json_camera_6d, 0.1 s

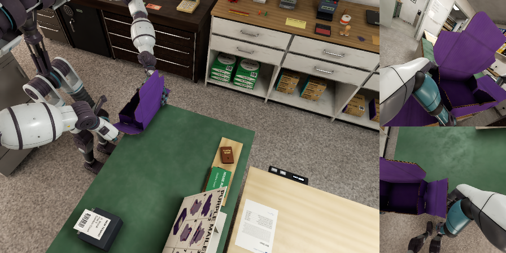R -384 -3 1148, -31 -16 94, 58 75 32, 40, tips 22 28 153, 30 88 155, 6 89 154. L -227 -156 1355, -37 92 -14, -92 -34 20, 119, tips 23 16 149, 29 -140 145, 6 -139 150. Base. Camera 1879, 3 -59 -81
{"right": {"position": [-0.384, -0.003, 1.148], "rotation": [0.753, -0.643, 0.141, 0.580, 0.750, 0.317], "gripper": 0.040, "thumb": [0.022, 0.028, 0.153], "index": [0.030, 0.088, 0.155], "middle": [0.006, 0.089, 0.154]}, "left": {"position": [-0.227, -0.156, 1.355], "rotation": [-0.138, -0.203, -0.969, -0.919, -0.338, 0.202], "gripper": 0.119, "thumb": [0.023, 0.016, 0.149], "index": [0.029, -0.140, 0.145], "middle": [0.006, -0.139, 0.150]}, "base": [0.000, 0.000, 0.000]}

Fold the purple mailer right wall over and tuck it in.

{"right": {"position": [-0.376, -0.012, 1.145], "rotation": [0.635, -0.752, 0.177, 0.690, 0.655, 0.308], "gripper": 0.041, "thumb": [0.022, 0.028, 0.153], "index": [0.029, 0.088, 0.154], "middle": [0.006, 0.089, 0.154]}, "left": {"position": [-0.227, -0.156, 1.356], "rotation": [-0.143, -0.198, -0.970, -0.918, -0.339, 0.205], "gripper": 0.119, "thumb": [0.022, -0.005, 0.153], "index": [0.029, -0.131, 0.149], "middle": [0.006, -0.129, 0.152]}, "base": [0.000, 0.000, 0.000]}
